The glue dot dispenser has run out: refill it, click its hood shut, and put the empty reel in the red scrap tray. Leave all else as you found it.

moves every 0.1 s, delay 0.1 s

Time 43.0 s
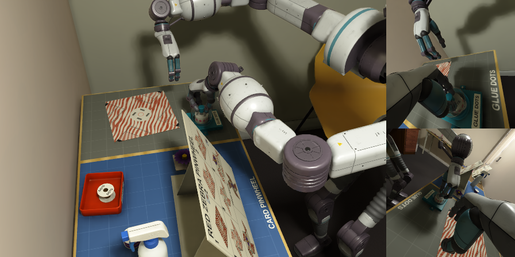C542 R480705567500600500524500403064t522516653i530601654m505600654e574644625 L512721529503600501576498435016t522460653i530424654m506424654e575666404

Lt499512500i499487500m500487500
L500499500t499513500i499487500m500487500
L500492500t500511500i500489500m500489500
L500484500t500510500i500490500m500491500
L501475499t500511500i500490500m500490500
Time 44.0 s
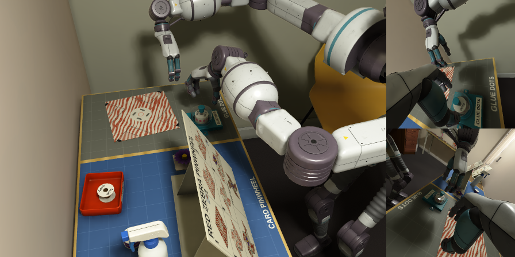C542 R480705567500600500524500403064t522516653i530601654m505600654e574644625 L515702525502600501576499435072t521488653i530396654m506396654e575650398

L512486490e504487486
L507491493e503494491
L503496497
hold
hold
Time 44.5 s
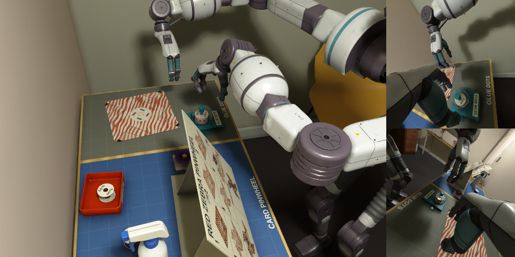C542 R480705567500600500524500403064t522516653i530601654m505600654e574643625 L520696521503600501576499435072t521488653i530396654m506395654e577646394

hold
hold
hold
hold
hold
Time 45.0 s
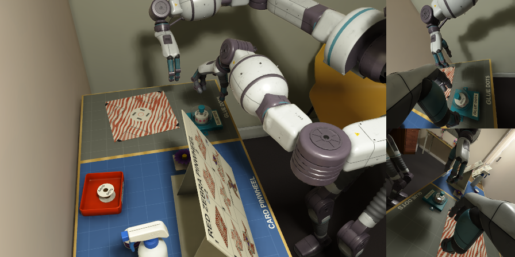C542 R480705567500600500524500403064t522516653i530601654m505600654e574643625 L520696521503600501576498435072t521488653i530396654m506395654e576646394

hold
hold
hold
hold
hold
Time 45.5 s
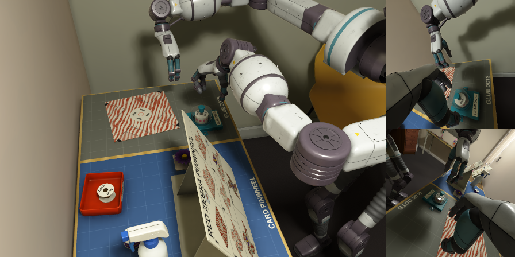C542 R480705567500600500524500403064t522516653i530601654m505600654e574643625 L520696521503600501576498435072t521488653i530396654m506395654e576646394

done
